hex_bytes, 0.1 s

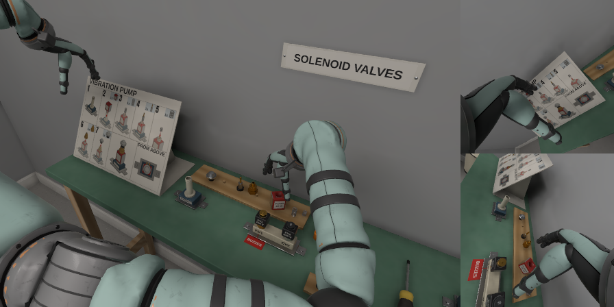R 118 444 501, 0 100 0, -35 0 94, 81, tips 13 -10 103, 20 89 104, 5 90 105. L -353 248 632, 0 100 0, -34 0 -94, 81, tips 13 10 103, 18 -89 104, 3 -90 105. Base. Camera 617, 1 58 81, 100 -1 0

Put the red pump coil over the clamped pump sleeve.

7EA82A7D67FF80485500080183280D8067A680D7FF7CD800800800800800800800000800800800800800800800800800800800800
